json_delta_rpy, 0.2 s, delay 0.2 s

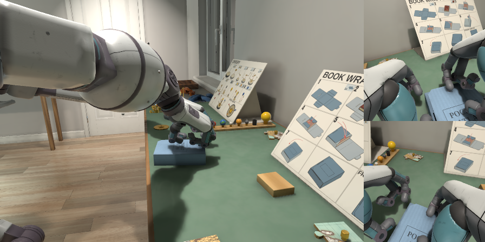R 768 79 845, -17 42 -89, 98 3 -17, 27, tips 24 25 133, 25 91 136, 9 55 93. L 785 151 837, 6 -42 -90, -100 4 -8, 26, tips 25 -26 133, 25 -91 135, 8 -54 93. Base. Camera 749 -667 1145, 0 96 -28, 100 -1 -3

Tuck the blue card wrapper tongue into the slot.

{"right": {"position": {"x": -0.5, "y": -0.1, "z": -3.5}, "index": {"index_x": 0.1, "index_y": 0.1, "index_z": -1.2}}, "left": {"position": {"x": -2.6, "y": 1.8, "z": 1.6}, "rotation": {"roll": 0.1, "pitch": -0.8, "yaw": -0.3}, "thumb": {"thumb_x": -1.2, "thumb_y": 0.3, "thumb_z": 0.0}}}
